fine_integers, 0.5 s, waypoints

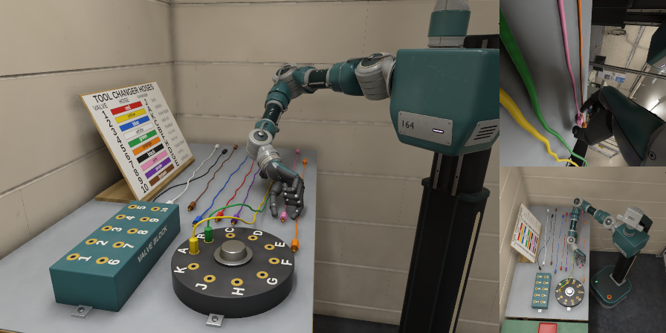R 356 -150 13, 56 60 -57, -76 64 -7, 17, tips 15 24 125, 15 70 125, 6 43 74, -10 40 66, -21 39 60. Base. Camera 808 504 404, -45 -83 -32, -88 47 1
35573,-15026,1347,-9684,19900,4118,1727,1526,2424,12462,1546,6987,12532,622,4314,7378,-987,4012,6606,-2123,3855,5970,0,0,0

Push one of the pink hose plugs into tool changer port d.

35537,-15047,1008,-9691,19902,4093,931,1526,3024,12462,1561,6493,12567,613,4328,7403,-993,4007,6586,-2079,3864,5938,1,-2,3
